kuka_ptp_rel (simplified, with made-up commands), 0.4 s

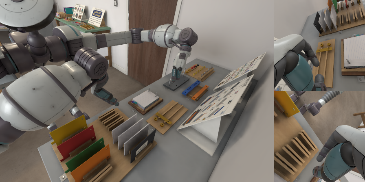R joints 122 27 -71 115 -75 85 80, 586 104 145, 44 42 -80, -89 8 -45, 5, tips 21 40 153, 24 76 155, 9 55 93. L joints 130 75 -81 87 120 -80 -54, 713 488 161, 0 0 -100, -38 93 0, 12, tips 24 -35 133, 26 -81 135, 8 -54 93. Torso joints 273. Base. Camera 948 -196 584, -47 63 -62, 77 64 6

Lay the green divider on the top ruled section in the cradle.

R: PTP_REL {A1 -4.18, A2 9.85, A3 5.16, A4 -3.86, A5 11.85, A6 3.96, A7 -6.68}
R: GRIP(5.0)
L: GRIP(11.9)
